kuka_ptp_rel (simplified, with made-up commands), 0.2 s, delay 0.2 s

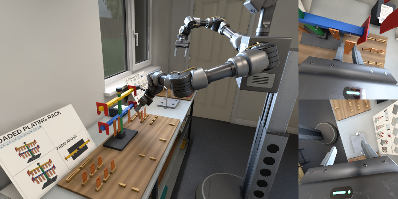R joints 130 44 -125 86 -68 44 50, 561 -339 476, 4 38 -92, 100 -8 1, 76. L joints 69 29 -79 78 -54 -40 119, 707 221 184, 58 -2 -81, -2 -100 0, 25. Torso joints 851. Base. Camera 260 1186 654, 33 -87 -36, -93 -36 1

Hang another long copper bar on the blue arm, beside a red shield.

R: PTP_REL {A1 -0.05, A2 -0.01, A3 -0.07, A4 -0.14, A5 0.01, A6 0.06, A7 -0.13}
L: PTP_REL {A1 0.02, A2 0.00, A3 0.01, A4 0.01, A5 -0.07, A6 -0.01, A7 0.02}
L: GRIP(0.5)
